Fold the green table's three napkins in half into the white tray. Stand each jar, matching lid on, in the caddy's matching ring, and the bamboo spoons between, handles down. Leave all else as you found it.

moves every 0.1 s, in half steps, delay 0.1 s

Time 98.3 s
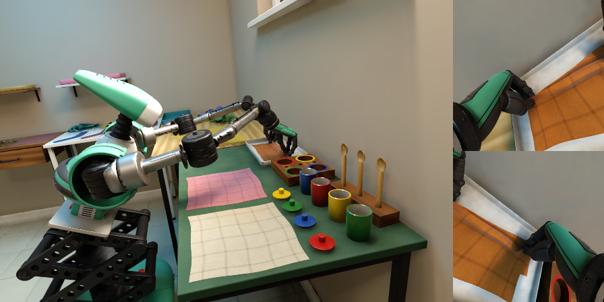C518 R553600514500600500599500516000t515545624i522552626m504552626r487547621l472549609e474564446 L546602564500600500401500484000t516462624i522448625m503447626r488452622l472451610e441573581

R508496502 L503496499
R512496499 L504496497
R512496499 L504496497
R511494501 L504496497
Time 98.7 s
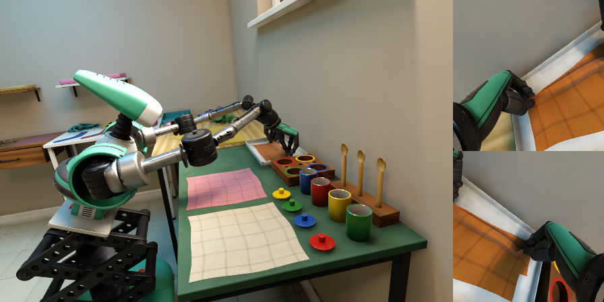C518 R555599514500600500599500516000t515545624i522552626m504552626r487547621l472549609e473563448 L546601564500600500401500484000t516462624i522448625m503447626r488452622l472451610e442573580

R513494502 L504496497
R513494500 L505496498
R512494499 L505496498
R512494499 L503496499
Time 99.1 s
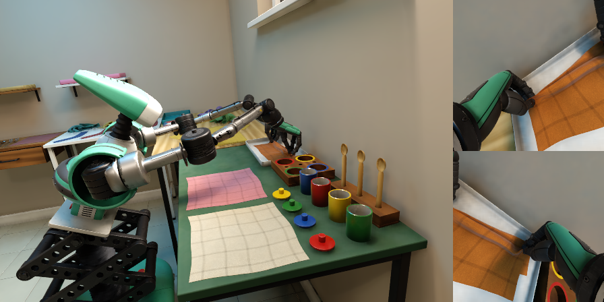C518 R558598514500600500599500516000t515545624i522552626m504552626r487547621l472549609e472563452 L547601564500600500401500484000t516462624i522448625m503447626r488452622l472451610e443572579

R509494500 L503496499
R507496499
R504496500 L501496498
hold
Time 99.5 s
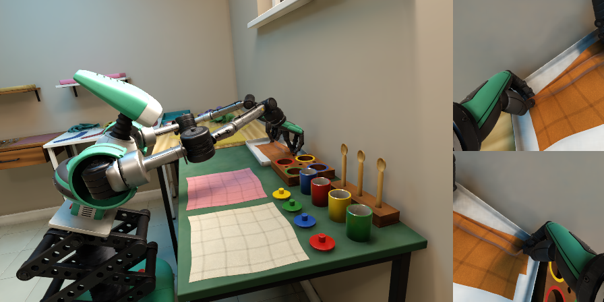C518 R560598513500600500599500516000t515545624i522552626m504552626r487547621l472549609e471563455 L548600564500600500401500484000t516462624i522448625m503447626r488452622l472451610e443572578

R500498500
hold
hold
R495500497t505536479i497477489m501489493r500501501l500501500 L494500499t501486496i498509497m501504498r500499500l500499500
R490498497t503522490i498486494m501493496r500503500l500503500 L490500497t500492498i499503499m501501499r500496500l500496500
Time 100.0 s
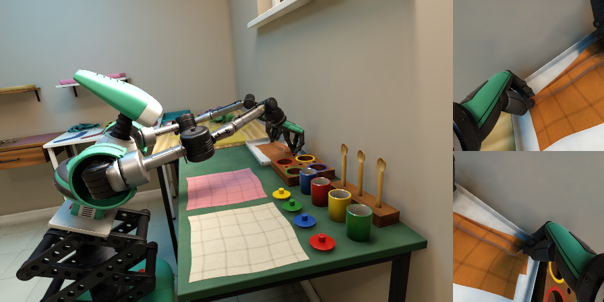C518 R560597514500600500599500516000t515545624i522552626m504552626r487547621l472549609e471563456 L548600563500600500401500484000t516462624i522448625m503447626r488452622l472451610e444572578

R487498496t501499498i499501498m501503498r500508500l500508500 L486498497t500504500i499493499m500492499r500490500l499488501
R487498496t501496500i499500499m502500499r500505500l499505500 L486498497t500502500i500496499m500497499r500493499l501494499
R490496497t501490500i499508499m501506499r500509500l500508500 L489496499t500509501i500490500m500492500r500488500l500486500
R494492499t502483500i499511498m501511500r500509500l500508500 L496492500t500511501i500489501m500491501r500492499l500492499
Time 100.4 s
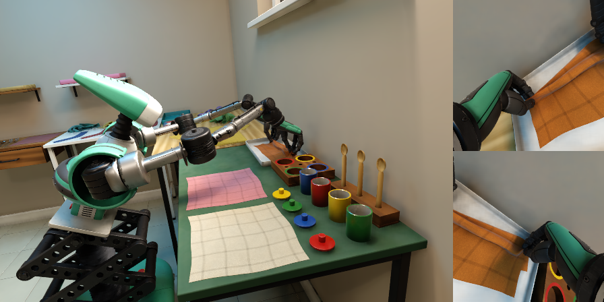C518 R558597513500600500599500515000t514543624i521555626m504555625r487553621l472555609e473563451 L546600563500600500401500484005t515463624i521444625m504442625r488445622l472443610e442572580

R497484501t501482499i499515498m500514500r500513500l501513500 L498484499r500490500l500493500
R497476501t500490500i500509500m500509500 L498476499t500505500i500496500m500495500l500494500
R495466502i500503501l500507500 L496466500
R490460502t500501501 L488458501r500498500e496476503
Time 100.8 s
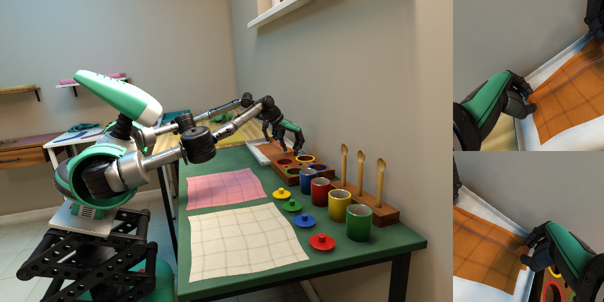C518 R557595513500600500599500516027t515525623i520568624m504567625r487565621l472567609e472562451 L545597563500600500401500484025t515473625i521433626m504433626r488434621l473434609e442571580

R479458501m500500501r500501500l500501500 L480458499
R471460499e502476479 L473460500
R466470497e504478469 L466470497
R464480496 L464478496
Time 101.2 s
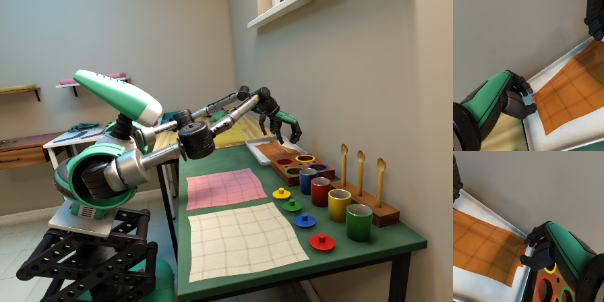C518 R554586514500600500599500515026t515526624i521567625m504567625r487567622l472569609e472558450 L542589563500600500401500484025t515473624i521434625m504433625r488433621l472431610e440567582

R475486497 L477486498
hold
hold
L500500500
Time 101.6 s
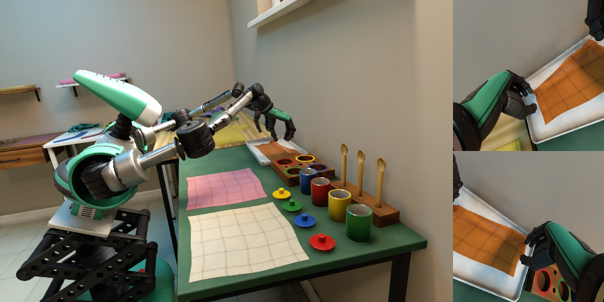C518 R549583514500600500599500515026t515526624i521567625m504567626r487567622l472569609e472556445 L537586563500600500401500484025t515473624i521434625m504433625r488433621l472431610e437567586

Rt500501500i500501501
Rt514506500i501512502m500505501r500501500
Rt538523492i503536498m499528504r499512502l499504500
Rt549542477i504557486m499560496r497542499l495515499
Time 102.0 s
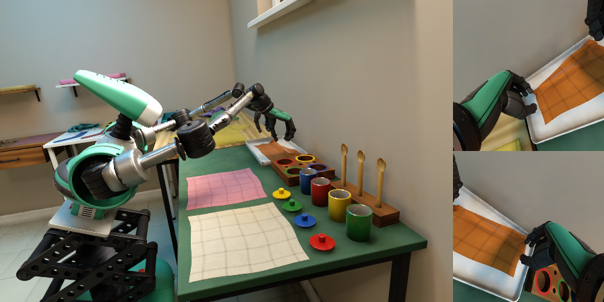C518 R549583514500600500599500515026t518527625i521570626m504568626r487568622l472569609e472556445 L537586563500600500401500484025t515473624i521434625m504433625r488433621l472431610e438567586

Rt537556462i505557476m500573480r497558490l490535490
Rt505559455i503539476m501552478r496562474l490544481
Rt492540467i502520483l493533482
Rt489518486i500506495m500509491r499511492
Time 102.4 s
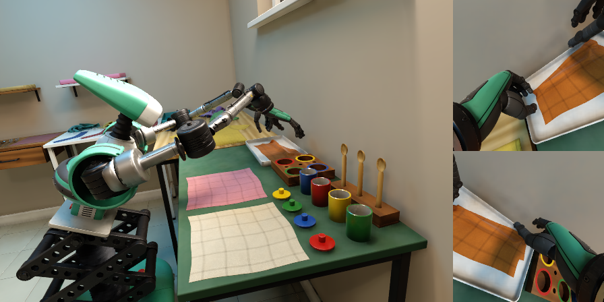C518 R549583514500600500599500515039t571584589i526633606m504642613r484626614l463602602e472556445 L537586563500600500401500484025t515473624i521434625m504433625r488433621l472431610e438567586

Rt497500501i497494507m500498501r500500501l499507493
Rt496486511i491463525m499457518r501476516l500496503
Rt488472514i490431527m500410504r504428511l505460515
Rt476459509i494424516m502405467r507405476l514426498
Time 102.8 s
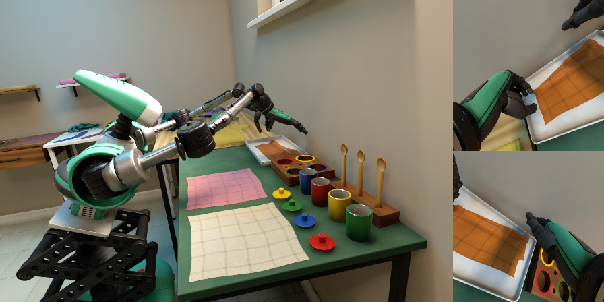C518 R549583514500600500599500515021t559599579i523631610m504639614r483635607l461619589e472556445 L537586563500600500401500484025t515473624i521434625m504433625r488433621l472431610e438567586

Rt468456496i499443502m503439454r506427450l515430470
Rt476468494i502470496r504470452l506459460
Rt487483494i501489498r501496478l504490472
Rt495494498m500499494r500500493l504499492
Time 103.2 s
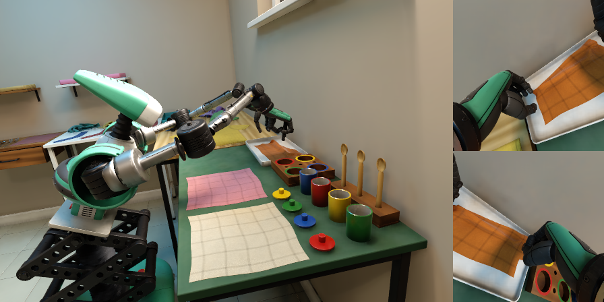C518 R549583514500600500599500515000t528551584i516554626m506544581r490540573l474539572e472556445 L537586563500600500401500484025t515473624i521434625m504433625r488433621l472431610e438567586

Rt498498498i500497499m500500495l502500495
R499500497497500496500t498498499i500498499
R500500496496500494500
R501504489492500489500
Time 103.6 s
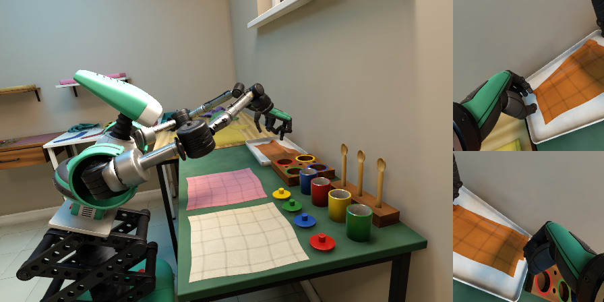C518 R549584513501600499599499515000t523544581i517548624m506543575r490540566l478539561e472556445 L537586563500600500401500484025t515473624i521434625m504433625r488433621l472431610e438567586

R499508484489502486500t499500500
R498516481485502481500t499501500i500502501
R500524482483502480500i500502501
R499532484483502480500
